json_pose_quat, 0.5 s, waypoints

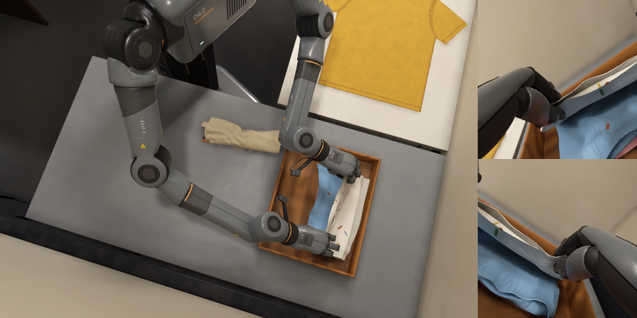R 715 -177 71, 38 25 -89, 82 37 45, 0, tips 15 53 120, 25 65 125, 6 73 123, -14 63 121. L 642 11 78, 45 13 -88, -80 -37 -47, 0, tips 16 -40 124, 24 -57 124, 6 -55 126, -13 -50 121. Base. Camera 522 -340 1165, -14 14 -98, 71 70 0
{"right": {"position": [0.715, -0.177, 0.071], "rotation": [0.095, 0.521, 0.821, 0.212], "gripper": 0.000, "thumb": [0.015, 0.053, 0.120], "index": [0.025, 0.065, 0.125], "middle": [0.006, 0.073, 0.123], "ring": [-0.014, 0.063, 0.121]}, "left": {"position": [0.642, 0.011, 0.078], "rotation": [0.184, -0.813, 0.530, -0.157], "gripper": 0.000, "thumb": [0.016, -0.040, 0.124], "index": [0.024, -0.057, 0.124], "middle": [0.006, -0.055, 0.126], "ring": [-0.013, -0.050, 0.121]}, "base": [0.000, 0.000, 0.000]}

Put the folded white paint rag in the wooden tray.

{"right": {"position": [0.696, -0.185, 0.058], "rotation": [0.089, 0.523, 0.823, 0.201], "thumb": [0.020, 0.069, 0.112], "index": [0.024, 0.049, 0.120], "middle": [0.006, 0.071, 0.123]}, "left": {"position": [0.623, 0.005, 0.065], "rotation": [0.174, -0.815, 0.532, -0.149], "thumb": [0.020, -0.068, 0.111], "index": [0.023, -0.043, 0.119], "middle": [0.006, -0.045, 0.121]}}
